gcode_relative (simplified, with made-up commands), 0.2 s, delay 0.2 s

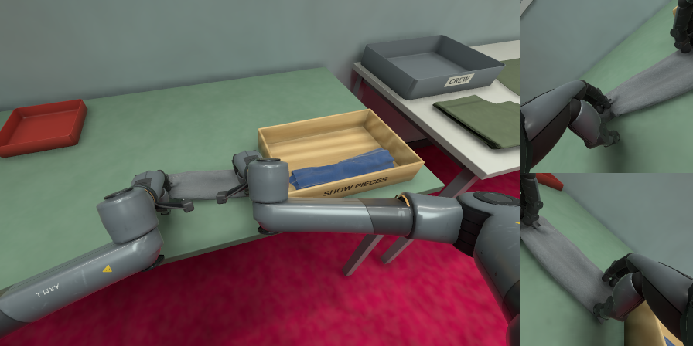R 542 43 36, 21 6 -98, 93 29 22, 46, tips 17 16 124, 26 78 124, 6 78 124, -15 78 121. L 482 240 36, 21 6 -97, -93 -29 -22, 46, tips 17 -15 124, 26 -78 125, 6 -78 125, -15 -78 121. Base. Head 0 49. Camera 128 0 536, 66 0 -75, 0 -100 0

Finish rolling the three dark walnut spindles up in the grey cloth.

T1 G91 G1 X0.0 Y0.0 Z0.0 A0.0 B0.0 C0.0 S45.6
T2 G91 G1 X0.1 Y0.0 Z3.0
